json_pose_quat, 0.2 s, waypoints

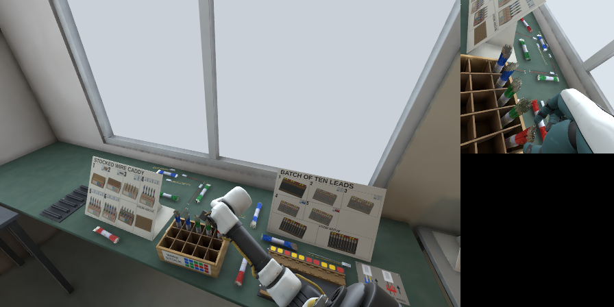R 481 -360 943, 0 0 -100, 98 -20 0, 19, tips 15 23 125, 15 71 125, 6 43 74, -10 41 64, -21 40 59. Base. Head -40 32. Camera 60 -62 1574, 65 -55 -53, -64 -76 0
{"arm": {"position": [0.481, -0.360, 0.943], "rotation": [0.000, -0.775, -0.632, 0.000], "gripper": 0.019, "thumb": [0.015, 0.023, 0.125], "index": [0.015, 0.071, 0.125], "middle": [0.006, 0.043, 0.074], "ring": [-0.010, 0.041, 0.064], "little": [-0.021, 0.040, 0.059]}, "base": [0.000, 0.000, 0.000], "head": [-0.700, 0.551]}

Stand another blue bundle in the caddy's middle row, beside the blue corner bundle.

{"arm": {"position": [0.481, -0.363, 0.967], "rotation": [-0.004, -0.768, -0.640, 0.001], "thumb": [0.015, 0.024, 0.125], "middle": [0.006, 0.044, 0.074], "ring": [-0.010, 0.041, 0.065], "little": [-0.021, 0.039, 0.059]}, "head": [-0.698, 0.551]}
